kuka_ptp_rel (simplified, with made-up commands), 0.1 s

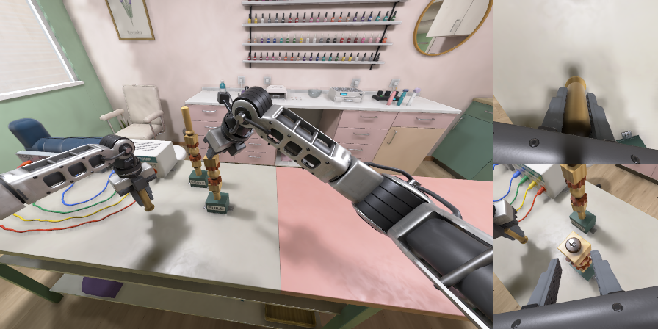R joints 73 0 -59 81 -127 77 18, 527 142 275, 41 51 -75, 78 -63 0, 40. L joints 62 60 -65 80 -103 88 76, 479 404 94, 0 0 -100, 85 -53 0, 25. Torso joints 435. Base. Head 6 36. Camera 127 10 525, 81 9 -58, 11 -99 0

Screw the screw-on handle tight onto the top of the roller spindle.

R: PTP_REL {A1 -3.88, A2 2.75, A3 -0.42, A4 3.55, A5 -2.21, A6 -4.91, A7 -0.74}
L: PTP_REL {A1 1.67, A2 -0.51, A3 0.69, A4 2.61, A5 0.35, A6 2.54, A7 3.69}
L: GRIP(0.0)
